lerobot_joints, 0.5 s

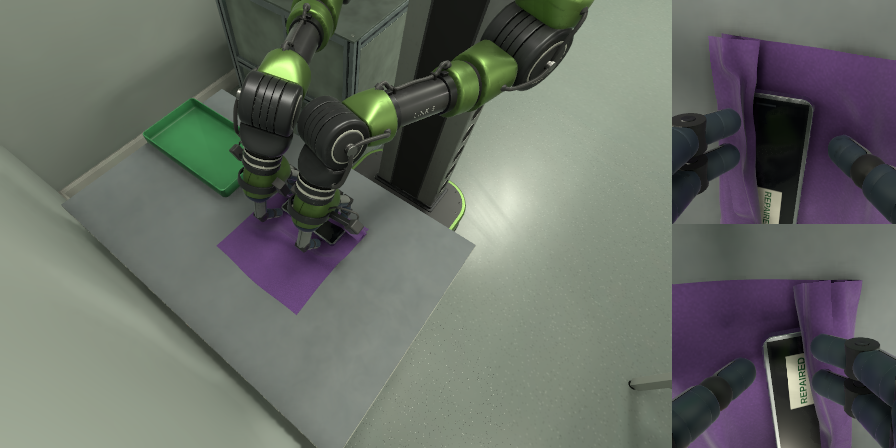R joints -26 10 85 -12 -72 -152, 494 -25 37, -25 0 -97, -97 0 25, 32, tips 0 -25 146, 12 24 147, -12 24 146. L joints -21 5 91 -10 -70 -159, 489 76 38, -22 0 -98, 98 -1 -22, 51, tips 0 35 145, 12 -33 147, -12 -34 146. Torso joints 705. Base. Camera 730 287 619, -39 -30 -87, -62 78 0
{"right_j1.pos": -26.2, "right_j2.pos": 9.7, "right_j3.pos": 84.5, "right_j4.pos": -11.7, "right_j5.pos": -71.5, "right_j6.pos": -152.2, "right_grip.pos": 25, "right_thumb_x.pos": 0.0, "right_thumb_y.pos": -25.5, "right_thumb_z.pos": 145.5, "right_index_x.pos": 11.5, "right_index_y.pos": 24.0, "right_index_z.pos": 146.6, "right_middle_x.pos": -11.5, "right_middle_y.pos": 23.5, "right_middle_z.pos": 146.1, "left_j1.pos": -20.5, "left_j2.pos": 4.8, "left_j3.pos": 90.8, "left_j4.pos": -9.7, "left_j5.pos": -70.1, "left_j6.pos": -158.7, "left_grip.pos": 41, "left_thumb_x.pos": 0.0, "left_thumb_y.pos": 35.1, "left_thumb_z.pos": 145.5, "left_index_x.pos": 11.5, "left_index_y.pos": -33.3, "left_index_z.pos": 146.5, "left_middle_x.pos": -11.5, "left_middle_y.pos": -33.6, "left_middle_z.pos": 146.5, "t1.pos": 704.9, "forward.pos": 0.0, "left.pos": 0.0, "turn_left.pos": 0.0}

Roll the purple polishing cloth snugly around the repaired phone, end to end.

{"right_j1.pos": -27.2, "right_j2.pos": 7.0, "right_j3.pos": 85.7, "right_j4.pos": -14.5, "right_j5.pos": -66.7, "right_j6.pos": -149.9, "right_grip.pos": 26, "right_thumb_x.pos": 0.0, "right_thumb_y.pos": -25.6, "right_thumb_z.pos": 145.5, "right_index_x.pos": 11.5, "right_index_y.pos": 24.2, "right_index_z.pos": 146.6, "right_middle_x.pos": -11.5, "right_middle_y.pos": 24.4, "right_middle_z.pos": 145.8, "left_j1.pos": -22.1, "left_j2.pos": 0.4, "left_j3.pos": 93.6, "left_j4.pos": -13.1, "left_j5.pos": -63.7, "left_j6.pos": -155.7, "left_grip.pos": 41, "left_thumb_x.pos": 0.0, "left_thumb_y.pos": 35.4, "left_thumb_z.pos": 145.4, "left_index_x.pos": 11.5, "left_index_y.pos": -33.4, "left_index_z.pos": 146.4, "left_middle_x.pos": -11.5, "left_middle_y.pos": -33.6, "left_middle_z.pos": 146.4, "t1.pos": 705.0, "forward.pos": 0.1, "left.pos": 0.0, "turn_left.pos": 0.0}
